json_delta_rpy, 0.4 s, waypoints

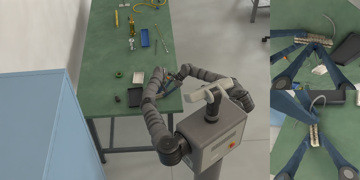R 646 -180 22, 20 69 -69, 96 -29 0, 19. L 662 -135 65, 25 -6 -97, 29 96 2, 6. Camera -597 711 1758, 60 -31 -74, -56 -82 -10

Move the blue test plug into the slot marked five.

{"right": {"position": {"x": -1.1, "y": -0.5, "z": -4.9}, "rotation": {"roll": -0.8, "pitch": 0.2, "yaw": 0.1}, "grip": 0.00}, "left": {"position": {"x": 0.0, "y": 0.0, "z": -13.0}, "rotation": {"roll": -0.1, "pitch": 0.0, "yaw": 0.0}, "grip": 0.00}}
